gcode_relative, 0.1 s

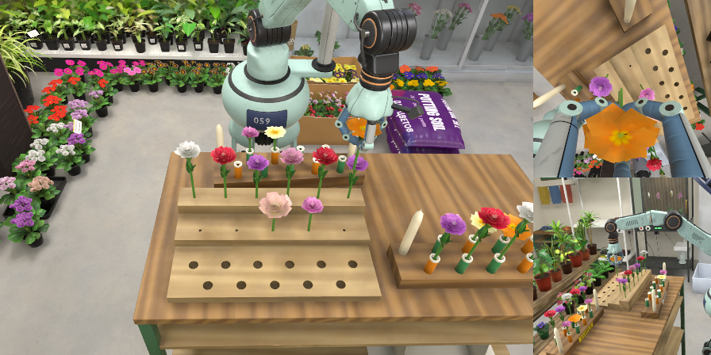R 593 177 288, 1 0 -100, 50 -87 1, 3, tips 0 -11 132, 7 4 132, -8 5 132. Base. Camera 1262 -60 820, -73 4 -69, 3 100 3

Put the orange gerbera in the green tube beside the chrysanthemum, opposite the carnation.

G91 G1 X-20.9 Y-4.8 Z1.7 A-0.2 B0.2 C-0.5 S0.0
